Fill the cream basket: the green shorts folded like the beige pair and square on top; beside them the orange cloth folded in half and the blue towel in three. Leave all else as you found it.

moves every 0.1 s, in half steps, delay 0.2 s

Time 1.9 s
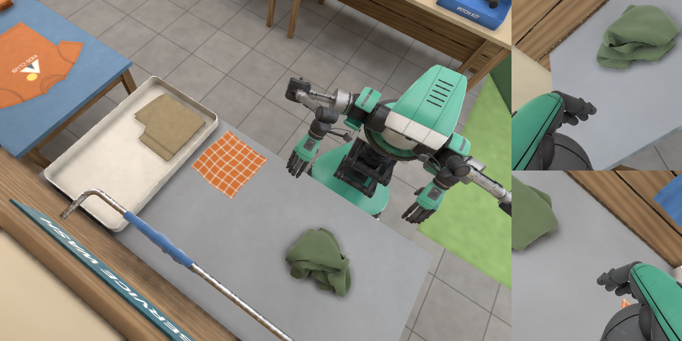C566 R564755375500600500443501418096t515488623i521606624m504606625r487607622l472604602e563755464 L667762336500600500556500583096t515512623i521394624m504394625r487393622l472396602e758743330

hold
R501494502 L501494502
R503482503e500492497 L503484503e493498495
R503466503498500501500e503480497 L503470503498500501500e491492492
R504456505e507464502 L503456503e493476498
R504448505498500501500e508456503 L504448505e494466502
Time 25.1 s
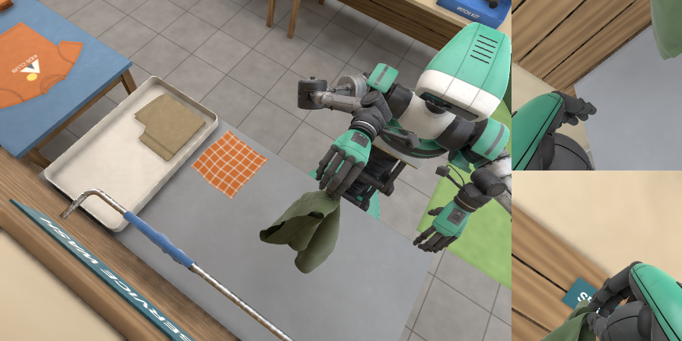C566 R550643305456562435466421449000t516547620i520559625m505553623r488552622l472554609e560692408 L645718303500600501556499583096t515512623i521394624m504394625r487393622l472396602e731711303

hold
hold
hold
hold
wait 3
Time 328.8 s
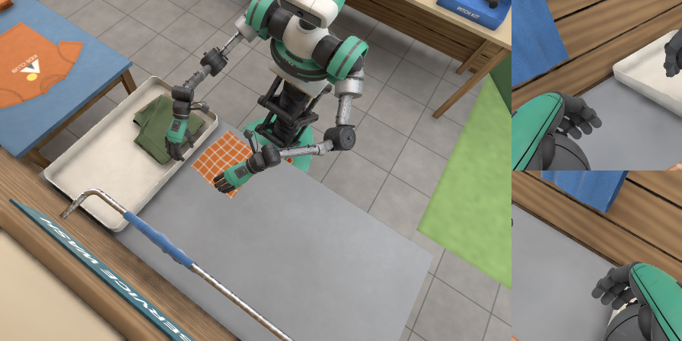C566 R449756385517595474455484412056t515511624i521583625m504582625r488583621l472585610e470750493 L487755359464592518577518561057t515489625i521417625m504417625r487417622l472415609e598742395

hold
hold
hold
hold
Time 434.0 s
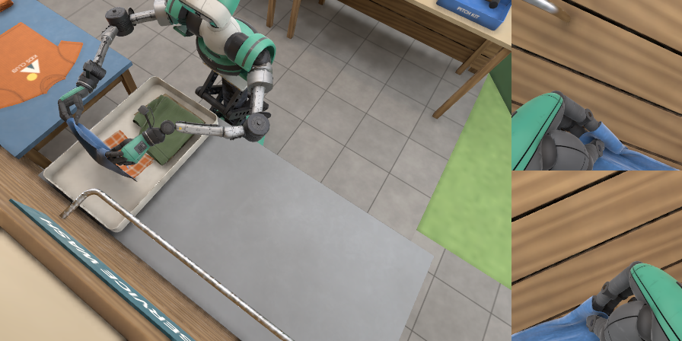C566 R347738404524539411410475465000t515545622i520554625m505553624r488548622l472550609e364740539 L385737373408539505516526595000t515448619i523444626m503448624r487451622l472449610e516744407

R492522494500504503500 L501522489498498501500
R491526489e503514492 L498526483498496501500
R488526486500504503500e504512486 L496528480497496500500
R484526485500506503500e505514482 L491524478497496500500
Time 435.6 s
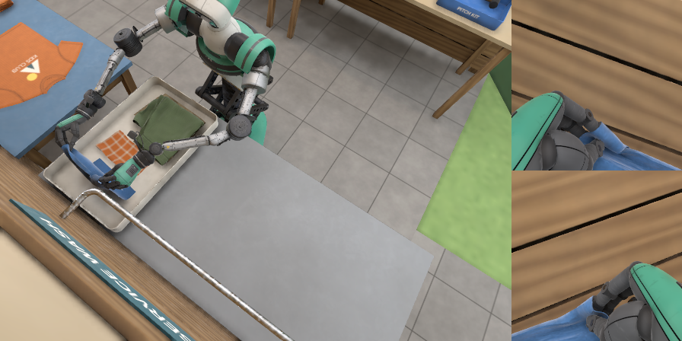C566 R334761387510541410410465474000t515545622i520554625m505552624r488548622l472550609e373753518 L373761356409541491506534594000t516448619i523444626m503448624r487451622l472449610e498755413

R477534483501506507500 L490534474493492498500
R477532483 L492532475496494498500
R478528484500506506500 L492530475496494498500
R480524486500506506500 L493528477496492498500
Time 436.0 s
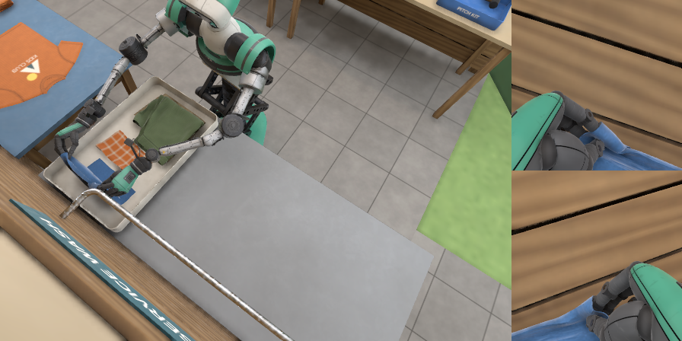C566 R331767382507542409411462476000t515545622i520554625m505552624r488548622l472550609e378756512 L369767352410542487504538593000t516448619i523444626m503448624r487451622l472449610e492758416

R478520490500506506500 L496524480496492498500
R482518492 L497520484
R486516496501504502500 L501514486497496500500t504476485
R492512499 L504508489
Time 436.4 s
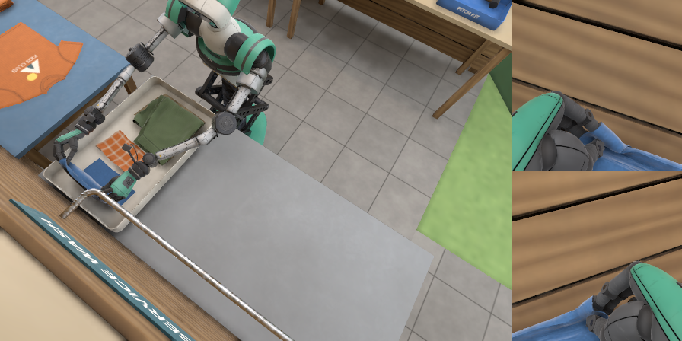C566 R328772379504542409412459478000t515545622i520554625m505552624r488548622l472550609e386757502 L367773348411542483501540592000t516448619i523444626m503448624r487451622l472449610e484759421

R491504502 L505502490
hold
hold
R494498505
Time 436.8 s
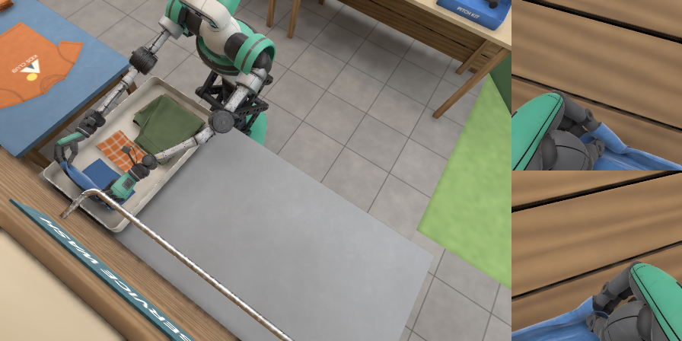C566 R327775378503542409412459478000t515545622i520554625m505552624r488548622l472550609e391755497 L366775348411542482501541591000t516448619i523444626m503448624r487451622l472449610e481759423

L508498493
hold
hold
hold
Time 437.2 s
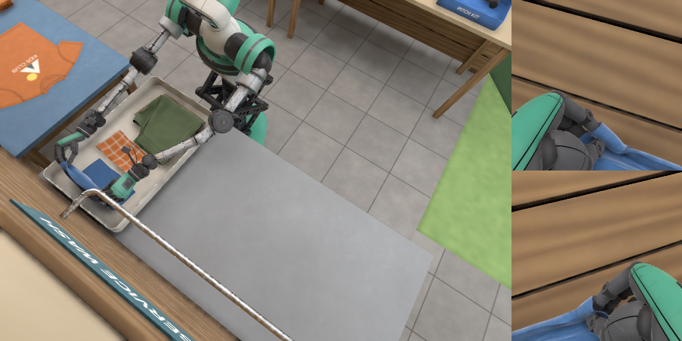C566 R327775378503542409412459478000t515545622i520554625m505552624r488548622l472550609e392756497 L366775348411542482501541591000t516448619i523444626m503448624r487451622l472449610e480759423

hold
hold
hold
R493496504500504500500 L505496490
R491494502500506500500 L504494486
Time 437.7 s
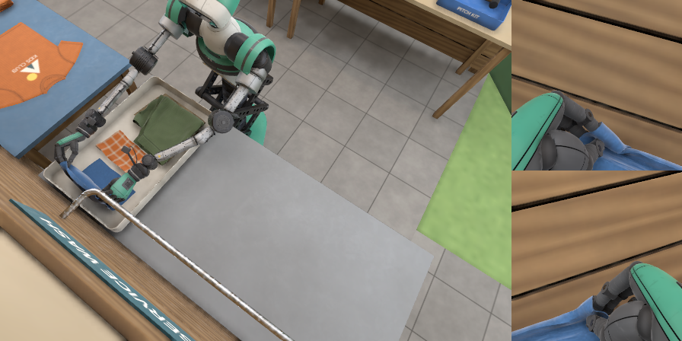C566 R327775378503542409412459478000t515545622i520554625m505552624r488548622l472550609e392756497 L366775348411542482501541591000t516448619i523444626m503448624r487451622l472449610e480759423

R493492501497508500500 L503492479498498501500
R491492502497510500500 L500492476498500504500
R491496505497512500500 L501492477498500504500
R490496506498512501500 L502500485
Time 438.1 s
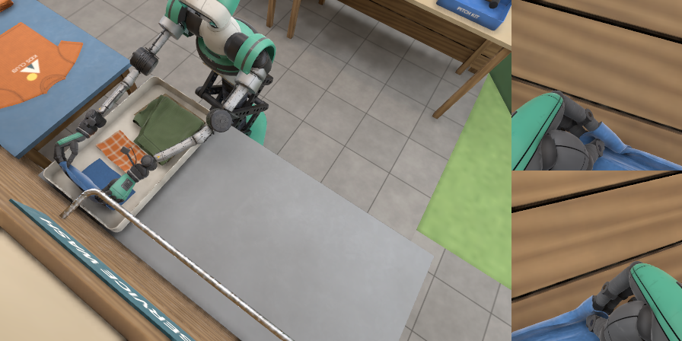C566 R327775377500541409411459481000t515545622i520554625m505552624r488548622l472550609e394756496 L365774346411541482501541591000t516448619i523444626m503448624r487451622l472449610e476757425

R492502507 L506506489500500500500
R492508507501502502500 L509512492500502497500
R495516510503498500500e486504512 L513516494500502497500
R495516512503498500500e479510518 L514516495500502497500
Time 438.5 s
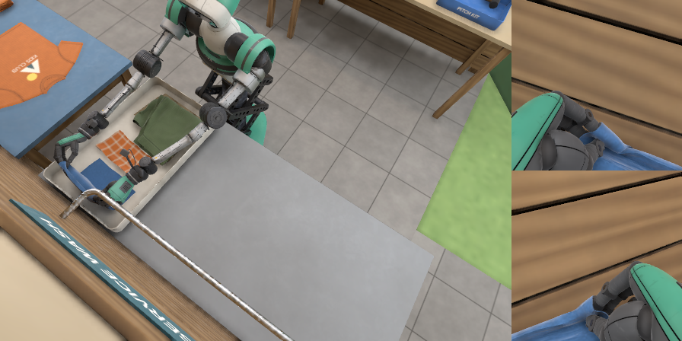C566 R327775377496540409410459486000t515545622i520554625m505552624r488548622l472550609e396758495 L364775345410541484502541591000t516448619i523444626m503448624r487451622l472449610e473755427

R495512515504498502500e471512528 L516510497499502496500e527512482
R499514517510496502500e461512537 L517512501498504491500e543510470
R506522522513494502500e453510547 L524520509499506487500e555506462
R511526525514492501500e451504551 L526524512500508484500e558498460
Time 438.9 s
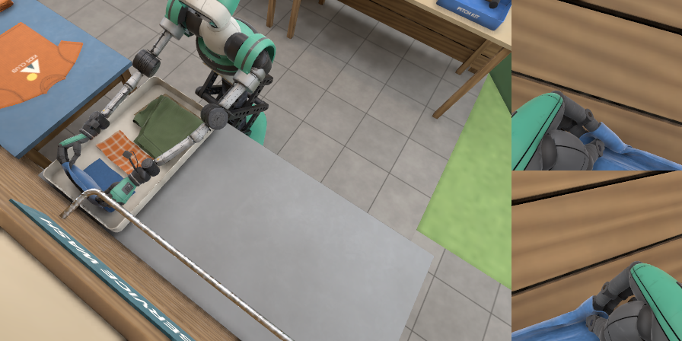C566 R328778378498543410411458482000t515545622i520554625m505552624r488548622l472550609e391760500 L365778346411543487507541591000t516448619i523444626m503448624r487451622l472449610e477757424

R512520529515490502500e451494551 L526518514500508484500
R512520529517490501500e453486547 L527518516501510483500
R511516528515490502500 L526514514500510484500
R508516525515492502500 L526514512501508486500
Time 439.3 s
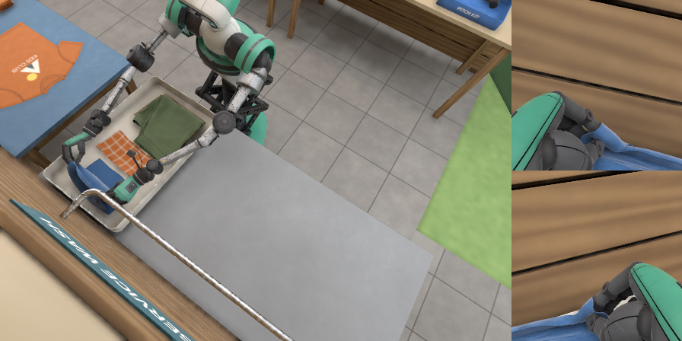C566 R332783383504552414413459472000t515545622i520554626m505552624r488548622l472550609e382760509 L369783350415552492516541590000t516448619i523444626m503448624r487451622l472449610e488756417

R504510520511494501500 L521508506499504490500
R500506516507496502500 L517504501499502493500
R496502511504498502500 L513500497
L510496494500500497500
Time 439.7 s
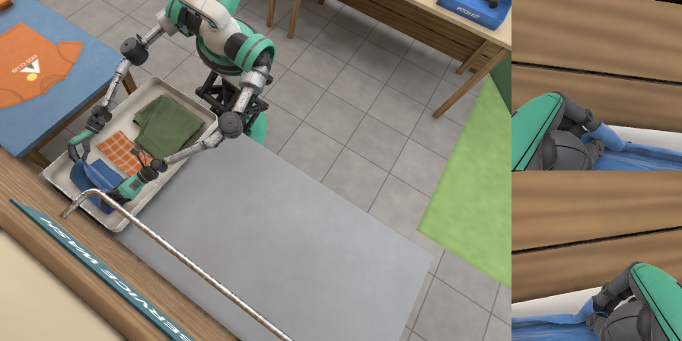C566 R335786386508558419415461464000t516545622i520554626m505551624r488548622l472550609e378758513 L373786353419558497524539589000t516448619i523444626m503448624r487451622l472449610e492753414

L509498492
hold
hold
hold
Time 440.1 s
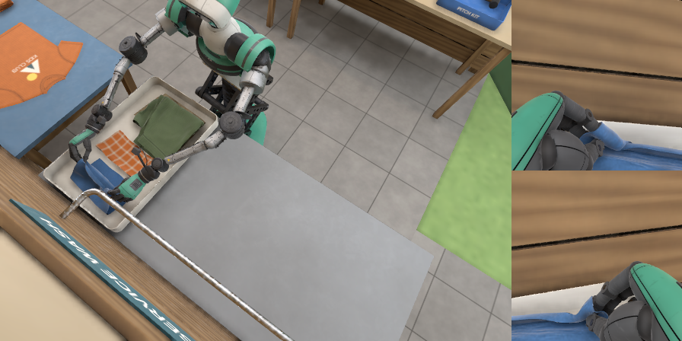C566 R336787387509559420416462462000t516545622i520554626m505551624r488548622l472550609e377757514 L373787354420560498526538589000t516448619i523444626m503448624r487451622l472449610e493751413

hold
hold
hold
L508496493
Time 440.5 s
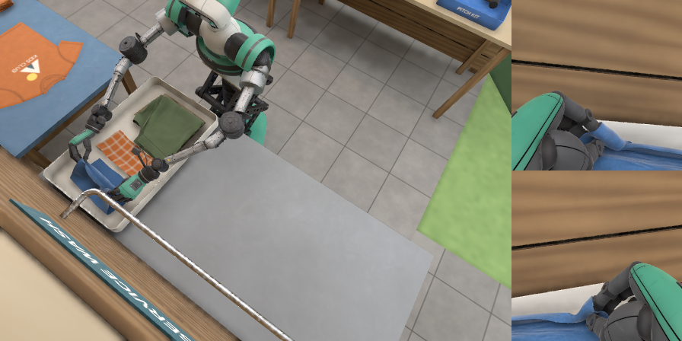C566 R336787387509559420416462462000t515545622i520554626m505551624r488548622l472550609e377757514 L373787354420560498526538589000t516448619i523444626m503448624r487451622l472449610e493751413

R491498511 L507496496 B501502500
R492498515 L508496501 B503504500
R492498518 L507496505 B505506499
R492498521 L508498506 B507508498
R488498526 L506498513 B508510498
R491498529500500500500 L509498516 B509511498
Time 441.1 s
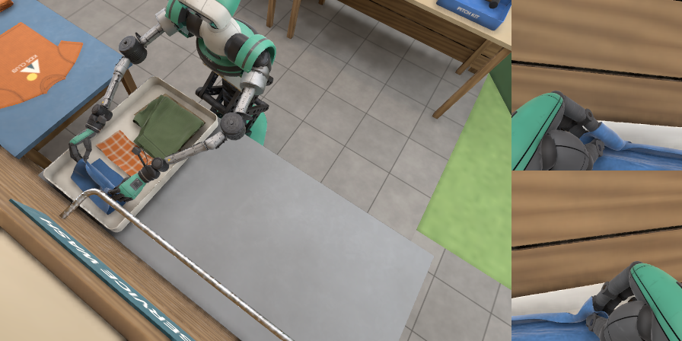C566 R336786387509559420416461462000t515545622i520554626m505551624r488548622l472550609e376757514 L374787354420560498526538589000t516448619i523444626m503448624r487451622l472449610e494752411

R492498531 L507498517500496500500 B509511498
R491498532 L507496517 B509511498
R490498530 L507496517 B509511498
R490496528 L506496516 B509510498
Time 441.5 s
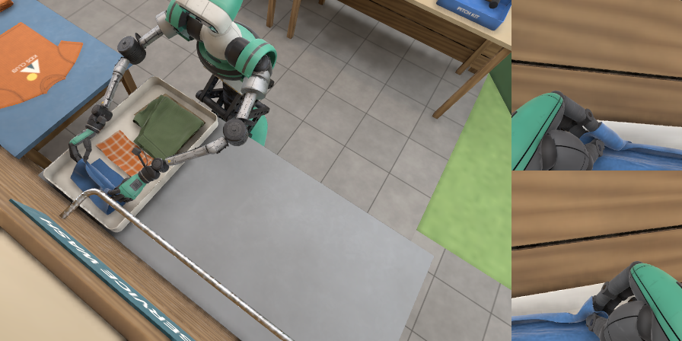C566 R336786386509559420416462462000t515545622i520554626m505551624r488548622l472550609e375758515 L373787354420559498526538589000t516448619i523444626m503448624r487451622l472449610e497753405

R490498525 L508496512 B507509498
R490498522 L507496508 B506507499
R490496519500500500500 L507496505 B504505499
R491496514
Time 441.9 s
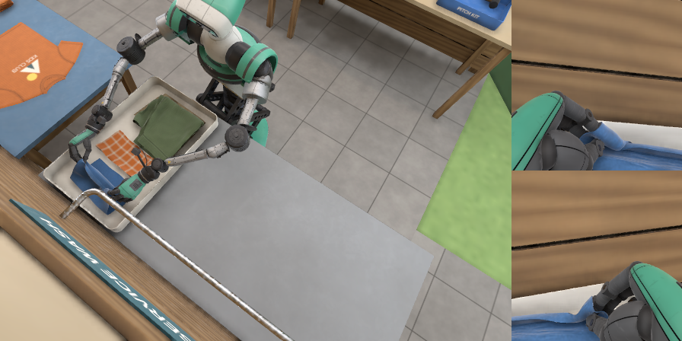C566 R336787386508559420416462463000t516545622i520554626m505551624r488548622l472550609e374759515 L373787354420559498526538589000t516448619i523444626m503448624r487451622l472449610e499754399

hold
L509494495
hold
hold
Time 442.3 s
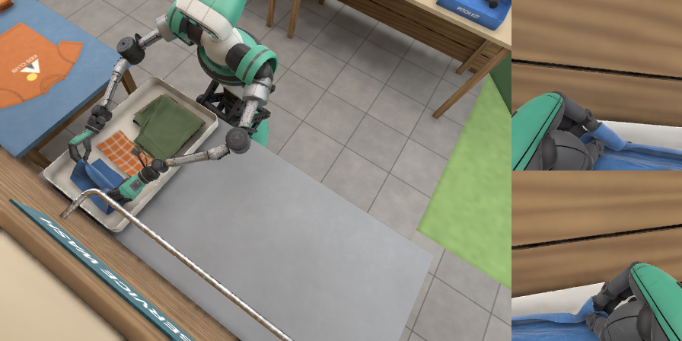C566 R335787387509559420416462462000t515545622i520554626m505551624r488548622l472550609e374759515 L373787354420559498526538589000t516448619i523444626m503448624r487451622l472449610e500754397

R500500500500500500500 L500500500500500500500
hold
hold
hold
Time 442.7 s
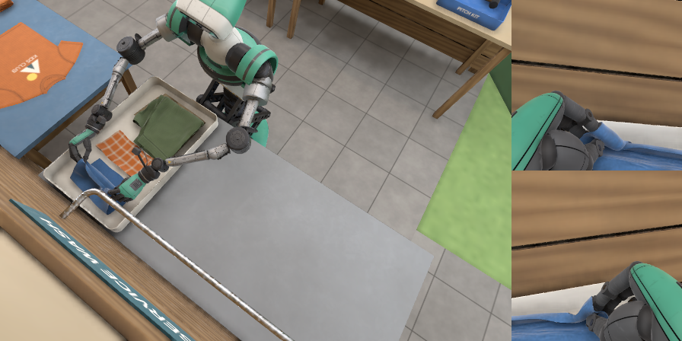C566 R336787386509559420416462462000t515545622i520554626m505551624r488548622l472550609e374759515 L373787354420559499526538589000t516448619i523444626m503448624r487451622l472449610e500754397

hold
hold
R496490498497502500500 L500490494500498503500
R495484497494504500500 L498484491500496506500
R491476492490508498500 L497476487499492508500
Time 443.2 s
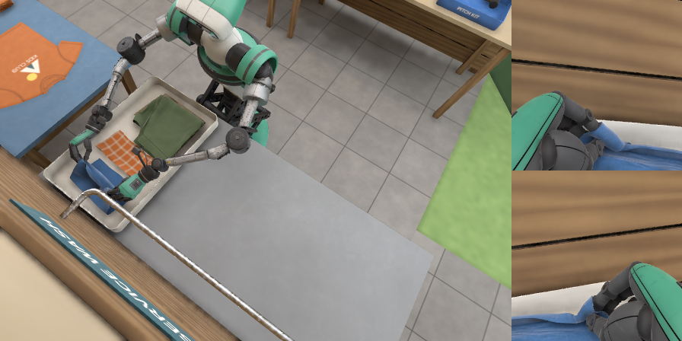C566 R336787386509559420416462462000t515545622i520554626m505551624r488548622l472550609e374759515 L373787355419559499526538589000t516448619i523444626m503448624r487451622l472449610e500754398

R488470489487510498500 L493470483501490513500
R484468488487510498500 L488468481502490514500
R481466485486510496500 L486468481500488516500
R481472482486510496500 L486474478500488516500
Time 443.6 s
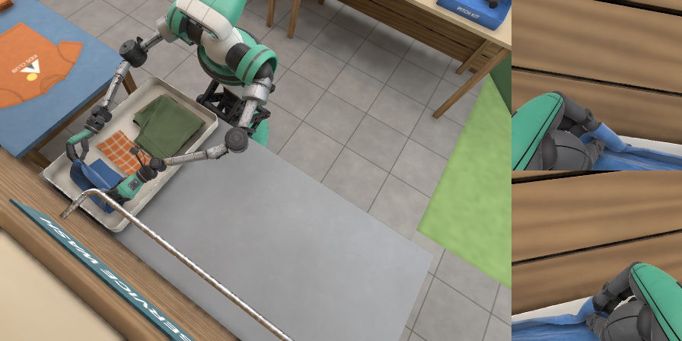C566 R334782384506553415414460469000t515545622i520554626m505551624r488548622l472550609e376762514 L371782352415553495519539590000t516448619i523444626m503448624r487451622l472449610e498756399

R483482483487510498500 L486480478501490513500
R481490482490510501500 L485488476499492511500
R480496480493508501500 L483496475498492507500
R477498477493508501500 L482500473498492507500
